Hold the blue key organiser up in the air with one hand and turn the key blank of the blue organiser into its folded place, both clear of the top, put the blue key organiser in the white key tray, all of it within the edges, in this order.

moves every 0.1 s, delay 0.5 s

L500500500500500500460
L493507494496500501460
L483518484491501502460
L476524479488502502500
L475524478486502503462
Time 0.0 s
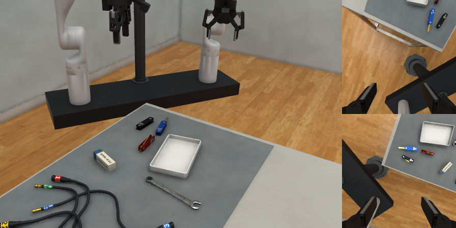C529 R460584524501600500481500402085e403499578 L547589553500600500401500513085e551502631

L476522479486502503500
L477522480487502502500
L476522480487502503500
L477521481486502503500
L478521481487502503500
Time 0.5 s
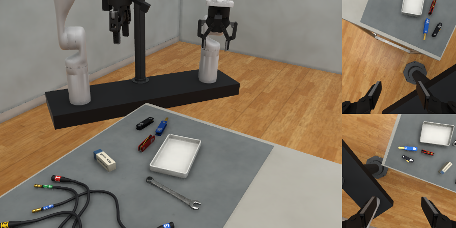C529 R460584524501600500481500402085e403499578 L537600543496598482401499516049e550502633

L477521481487502502500
L479521481487502502500
L478520482488502503500
L480520482488501503500
L479521483488502502500
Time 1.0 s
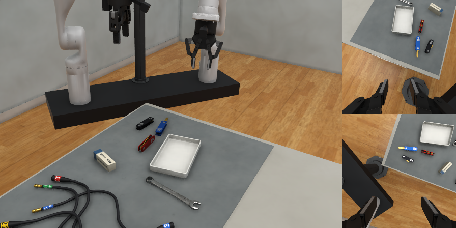C529 R460584524501600500481500402085e403499578 L525612532490591460402498520045e548502632

L480520483488502502500
L479519482489502503500
L480520483489502503500
L480520483488501502500
L480519483489501502500
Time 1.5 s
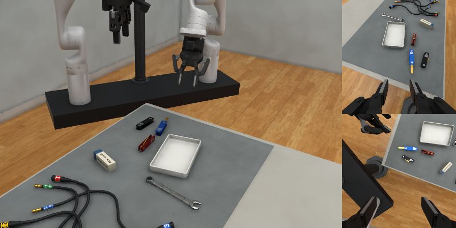C529 R460584524501600500481500402085e403499578 L513624522485580441403499523045e543505624

L481518483489501502500
L488513488492501501500
L494507497
hold
hold
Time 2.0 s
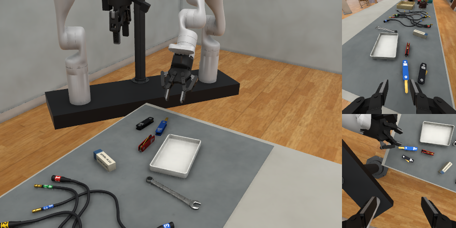C529 R460584524501600500481500402085e403499578 L503633513480567429403499526045e529513611

hold
hold
hold
hold
L495507489
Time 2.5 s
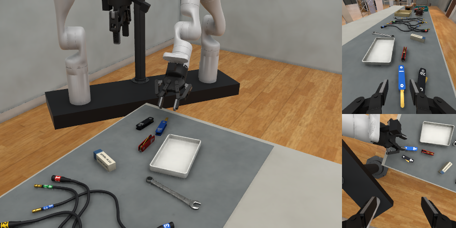C529 R460584524501600500481500402085e403499578 L500637510479562424404500527045e524517606

L491514477500500501500
L490518474
L491516475
L490516477499500500500
L493516480
L495513487
L498510493
L499505497
